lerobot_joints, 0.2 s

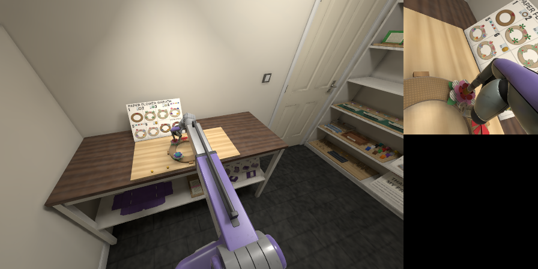R joints 6 94 207 28 -68 -50, 811 18 87, 1 1 -100, 77 64 2, 10, tips 15 28 122, 15 68 123, 6 36 87, -9 31 78, -18 32 70. Torso joints 593. Base. Camera 35 138 735, 72 -30 -62, -38 -92 0
{"j1.pos": 5.6, "j2.pos": 93.5, "j3.pos": 206.9, "j4.pos": 28.4, "j5.pos": -67.5, "j6.pos": -50.2, "grip.pos": 10, "thumb_x.pos": 14.6, "thumb_y.pos": 27.5, "thumb_z.pos": 121.9, "index_x.pos": 15.1, "index_y.pos": 67.8, "index_z.pos": 122.9, "middle_x.pos": 6.3, "middle_y.pos": 36.4, "middle_z.pos": 86.5, "ring_x.pos": -8.6, "ring_y.pos": 31.1, "ring_z.pos": 77.9, "little_x.pos": -18.4, "little_y.pos": 32.5, "little_z.pos": 69.7, "t1.pos": 593.2, "forward.pos": 0.0, "left.pos": 0.0, "turn_left.pos": 0.0}

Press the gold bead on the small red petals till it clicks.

{"j1.pos": 4.6, "j2.pos": 94.7, "j3.pos": 197.9, "j4.pos": 27.1, "j5.pos": -68.8, "j6.pos": -48.4, "grip.pos": 9, "thumb_x.pos": 14.7, "thumb_y.pos": 28.2, "thumb_z.pos": 122.0, "index_x.pos": 15.8, "index_y.pos": 65.4, "index_z.pos": 123.0, "middle_x.pos": 6.3, "middle_y.pos": 36.7, "middle_z.pos": 86.6, "ring_x.pos": -8.8, "ring_y.pos": 31.1, "ring_z.pos": 76.9, "little_x.pos": -18.1, "little_y.pos": 32.7, "little_z.pos": 70.2, "t1.pos": 593.0, "forward.pos": -0.1, "left.pos": -0.2, "turn_left.pos": 0.0}
